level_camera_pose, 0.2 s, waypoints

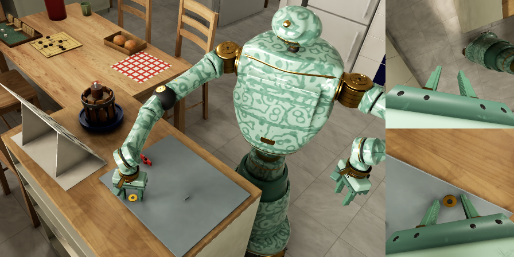R -181 1013 759, 0 100 0, -99 0 12, 50. L 522 884 685, -1 100 0, -19 0 98, 40. Base. Camera 1033, 2 66 75, 100 -4 0
R455753440500600500401500512050 L631721421499600500481500598040 B500500500

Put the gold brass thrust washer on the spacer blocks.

R455753440500600500401500512010
